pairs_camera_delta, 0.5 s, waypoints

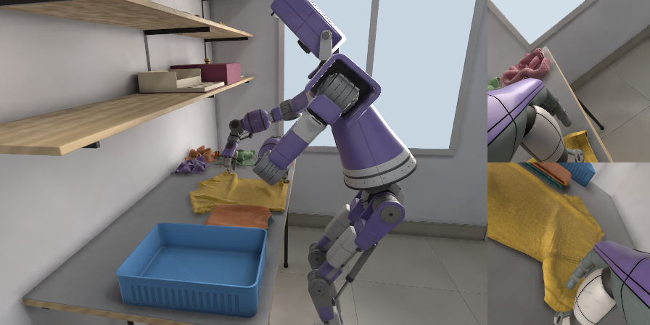R -62 35 1600, 3 95 32, -42 30 -86, 21, tips 15 22 124, 15 72 125, 6 44 75, -10 40 66. L 195 73 1469, 4 95 32, -25 32 -92, 22, tips 15 -21 124, 15 -73 126, 6 -43 74, -10 -40 66. Base. Camera 569, -3 -95 -32

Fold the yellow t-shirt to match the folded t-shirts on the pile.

R: position x=+1 y=+13 z=+4 grip=+1 thumb thumb_x=+0 thumb_y=+0 thumb_z=+0 index index_x=+0 index_y=+0 index_z=+0 middle middle_x=+0 middle_y=+0 middle_z=+0 ring ring_x=+0 ring_y=+0 ring_z=+0 | L: position x=+2 y=+12 z=+4 grip=-1 thumb thumb_x=+0 thumb_y=+0 thumb_z=+0 index index_x=+0 index_y=+0 index_z=+0 middle middle_x=+0 middle_y=+0 middle_z=+0 ring ring_x=+0 ring_y=+0 ring_z=+0 | base forward=+0 left=+0 turn_left=+0.0
